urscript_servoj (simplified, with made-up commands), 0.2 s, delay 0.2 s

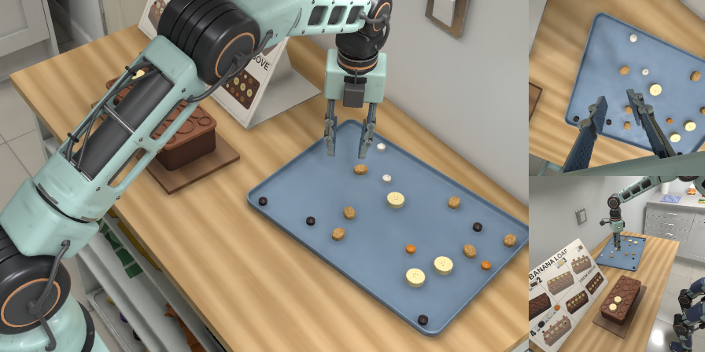R joints -1 50 13 69 -11 62 -32, 643 92 107, 0 0 -100, 73 -69 0, 41. Torso joints 403. Base. Camera -61 -625 1066, 41 56 -72, 81 -59 0
servoj([-0.0235, 0.8798, 0.2228, 1.1972, -0.1909, 1.0878, -0.5591])
rq_move(179)
set_torso([0.403])
set_base([0.000, 0.000, 0.0000])

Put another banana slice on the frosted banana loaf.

servoj([0.0701, 1.0154, 0.2055, 1.0121, -0.1973, 1.1281, -0.6758])
